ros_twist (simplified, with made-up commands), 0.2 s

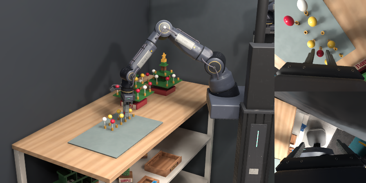R 358 -117 360, 0 0 -100, 0 -100 0, 110. L -49 685 61, -2 6 -100, 96 29 0, 37. Base. Camera -2098 464 962, 93 7 -35, 8 -100 0

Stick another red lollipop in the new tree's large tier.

right_twist: {linear: {x: 0.000, y: -0.003, z: 0.000}, angular: {x: 0.00, y: 0.00, z: 0.00}}
right_gripper: {position: 0.110}
left_twist: {linear: {x: -0.001, y: 0.001, z: -0.008}, angular: {x: 0.00, y: 0.00, z: 0.00}}
left_gripper: {position: 0.037}
cmd_vel: {linear: {x: 0.000, y: 0.000}, angular: {z: 0.00}}
